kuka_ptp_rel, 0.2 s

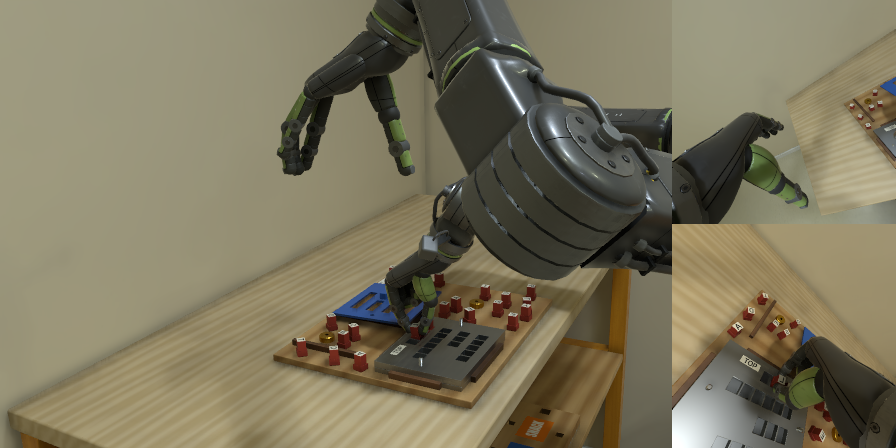R joints 92 21 -104 107 54 -86 100, 476 -44 51, -7 -6 -100, 98 -18 -6, 2, tips 15 34 124, 17 57 125, 7 45 62, -10 42 56, -22 41 51. L joints 115 57 -71 109 -93 100 -130, 441 254 370, 0 0 -100, -100 0 0, 96, tips 15 12 123, 21 -106 124, 4 -106 125, -13 -107 122, -28 -104 102. Torso joints 419. Base. Camera 147 936 515, 40 -87 -27, -91 -41 -5

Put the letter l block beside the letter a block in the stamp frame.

R: PTP_REL {A1 -0.78, A2 1.93, A3 -0.66, A4 3.66, A5 -4.49, A6 0.73, A7 3.71}
R: GRIP(0.0)
R: SET_thumb({thumb_x -1.2, thumb_y -6.7, thumb_z 1.7})
R: SET_index({index_x -1.0, index_y 6.2, index_z 2.5})
L: PTP_REL {A1 -0.02, A2 0.10, A3 0.02, A4 0.02, A5 0.02, A6 -0.03, A7 -0.06}
